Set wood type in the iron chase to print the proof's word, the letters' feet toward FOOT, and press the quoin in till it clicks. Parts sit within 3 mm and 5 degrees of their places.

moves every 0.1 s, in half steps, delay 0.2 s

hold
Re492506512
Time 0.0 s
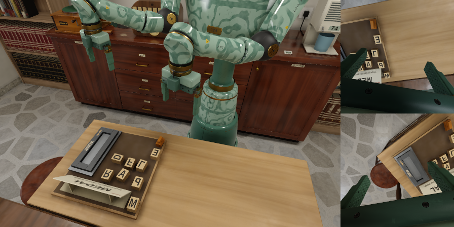C541 R432600436501600500578499438110e496566461 L506609383499600500578501438110e573571409

R500498500e482514529
Re474518540
Re475514539
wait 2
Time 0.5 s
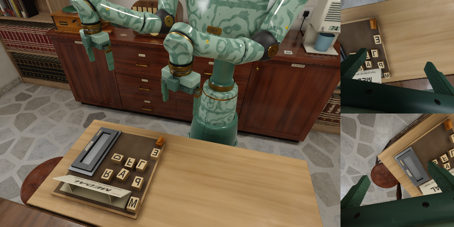C541 R432600436500600500578500438110e491569468 L506610383499600500578501438110e572570409

hold
B500500503
B500500512
L502498501 B500500523
B500500534
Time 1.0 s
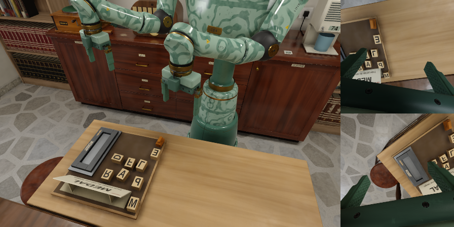C541 R433600434501600500579499439110e491570468 L507610383499600500579501439110e573570409

B500500545
B500500554
R502500501 B500500562
B500500568
B500500573
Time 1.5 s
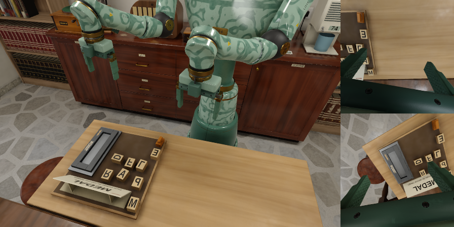C541 R441600412501600500589499454110e493570455 L524609374499600500589501454110e584570412

B500500577
B500500578
B500500578
B500500576
B500500572
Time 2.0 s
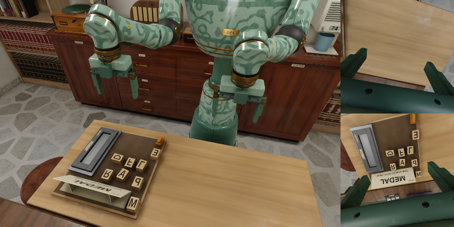C541 R463600380501600500598499481110e500570436 L553609368499600500598501481110e600570421

B500500566
B500500558
B500500549
B500500539
B500500528
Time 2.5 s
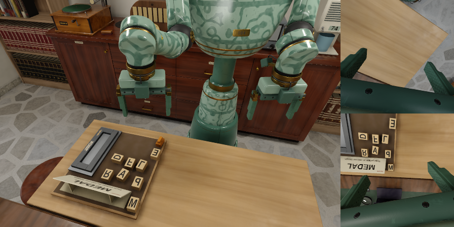C541 R487600359501600500600499504110e509570423 L577609368499600500600501505110e610571431

B500500517
hold
hold
B500500500
R500502500e508502498 L500502500
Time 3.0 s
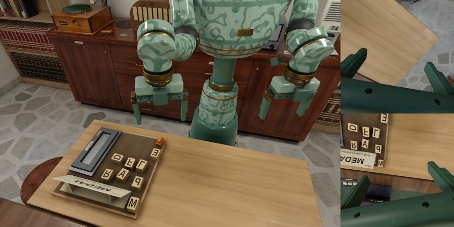C541 R493600355501600500599499510110e512570420 L583609369499600500599501510110e612571434

R500512500e522506495 L502512501e500512500
R502522501e522516495 L502524501e500524500
R502532501e512530496 L500534500e500536500
R500542500e503542499 L499542502e500542500
R500552500e499546502 L499550502e504544500
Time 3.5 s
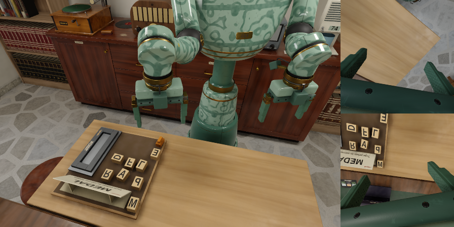C541 R493605355501600500599499510110e516573419 L583614369499600500599501510110e613575434

R500550500e499544502 L500548500e503542499
R502546501e499544502 L500546500e503542499
R500542500e500544500 L500544500e501542498
R500538500e501542498 L502538501e498544499
R500538500e501542498 L500538500e497542501
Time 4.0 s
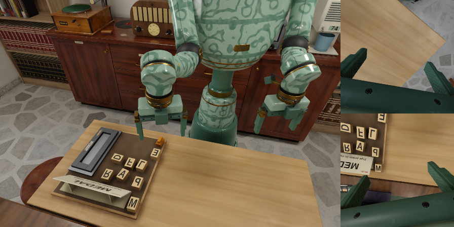C541 R493618355501600500599499510110e515585420 L583628370499600500599501510110e613587434

R500542500e500542500 L499542502e500542500
R499540502e500542500 L499540502e500542500
R501536503e501542498 L500536500e498542499
R502538501e501542498 L500538500e498542499
R500542500e501542498 L502540501e500544500
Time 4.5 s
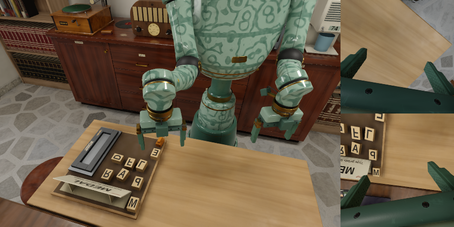C541 R493629355501600500599499510110e516597419 L583638370499600500599501510110e613599434

R500540500e501542498 L502540501e498542499
R500538500e501542498 L500538500e498542499
R500538500e501542498 L499538502e498542499
R499538502e502542497 L499538502e498542499
R501538503e502542497 L500540500e498544499
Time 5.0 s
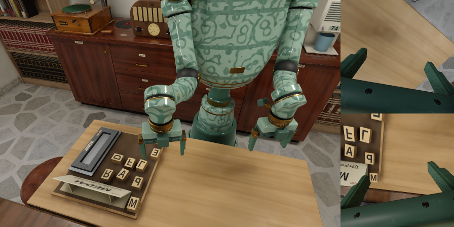C541 R493640355501600500599499510110e516608419 L583649370499600500599501510110e613610434

R502538501e502544497 L500538500e498544499
R500536500e506542494 L500534500e496544500
R500526500e512536489 L500526500e490542501
R500512500e510522492 L499514502e493526500
hold
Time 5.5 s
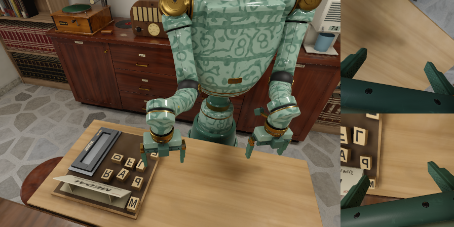C541 R493649355501600500599499510110e518620418 L583659369499600500599501510110e612622434

hold
hold
hold
R490506494500488500484
R479514484499474502467
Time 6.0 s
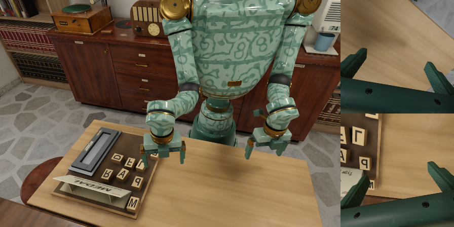C541 R493650355501600500599499510110e518620417 L583659370499600500599501510110e611623434

R463524469499452502500
R445534456500430500483 L500500500
R430542443500410500500
R421548438500398500495
R425544440498402499500
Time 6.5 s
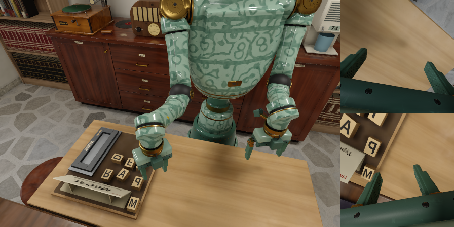C541 R482658346500600501581499559060e505619411 L583659369499600500599501510110e611623434

R436536447497418501500
R455526462497442501500
R474514478497464501500
R488506490497482501500
hold
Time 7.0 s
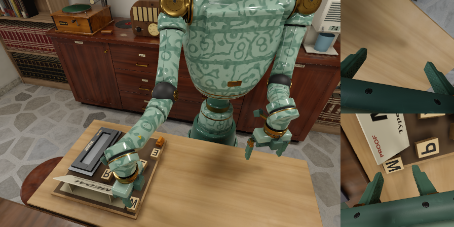C541 R467667334500600501528499596055e493610400 L583659369499600500599501510110e611623434

hold
hold
R501516498
R504532498
R503540499
R500540500
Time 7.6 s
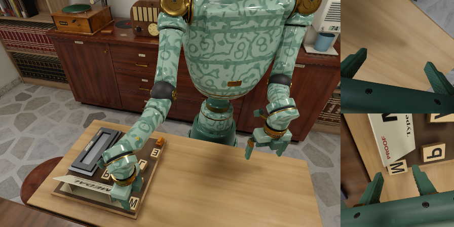C541 R467670333500600501525499597055e493609399 L583659369499600500599501510110e611623434

R500526500
R500510500497500501476
hold
hold
R500500500
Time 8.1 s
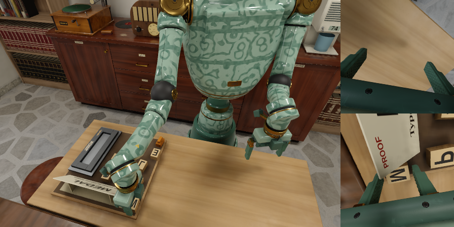C541 R467677333500600500525500597041e493608399 L583659369499600500599501510110e611623434

R500496500
R500466500e496506507
R500432500e494508510
R501410503e491504506
R500404504e485500502
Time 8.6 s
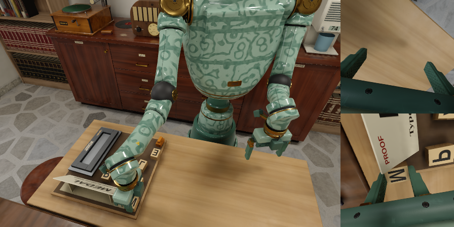C541 R467669333500600499525501597041e493610400 L583659369499600500599501510110e611623434

R491424511503508499500
R479454522503520499500
R457478541501540498500
R435492558500558500500
R417498575500572500500
